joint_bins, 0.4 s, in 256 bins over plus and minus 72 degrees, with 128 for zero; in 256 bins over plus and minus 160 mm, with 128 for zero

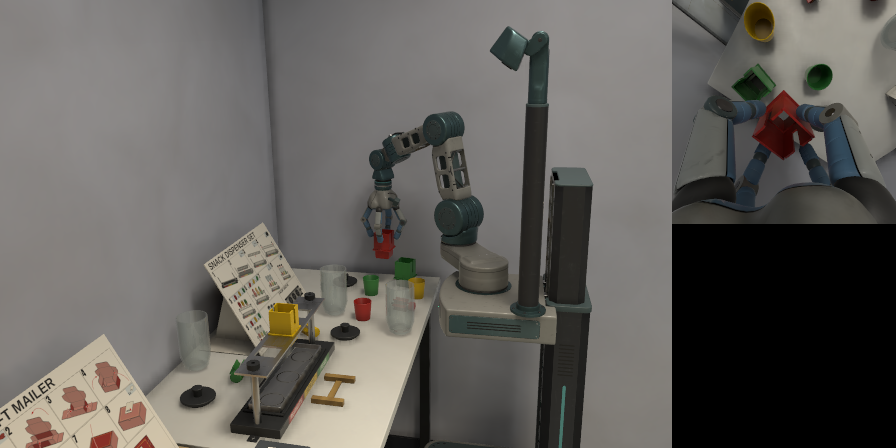R joints 60 -25 6 116 0 57 -27, 412 -329 189, 1 0 -100, 99 -13 1, 71, tips 0 -45 158, 36 0 162, 0 45 158, -35 0 162. Torso joints 584. Base. Camera -6 1796 851, 26 -93 -28, -97 -26 -4

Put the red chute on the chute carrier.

142 126 101 145 128 138 136 113 128 128 128 128 128 128 128 128 128 128 128 128 127 128 128 128
